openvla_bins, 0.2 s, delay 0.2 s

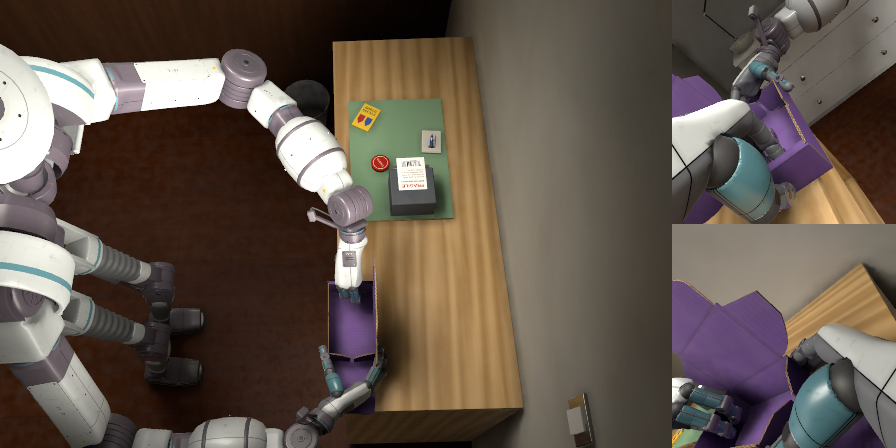R 37 317 1563, -1 -80 61, 100 0 2, 119, tips 22 -10 153, 29 131 152, 6 129 155. L 37 161 1638, 12 45 88, 1 -89 46, 4, tips 21 -47 150, 30 -72 153, 6 -72 152. Base. Camera 2393, -3 -42 -91

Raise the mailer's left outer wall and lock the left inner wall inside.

128 128 128 128 128 128 224 128 128 128 128 128 128 128 128 128 128 127 128 116 129 128 0 128 127 128 128 128 128 128 129 128 128 128 128
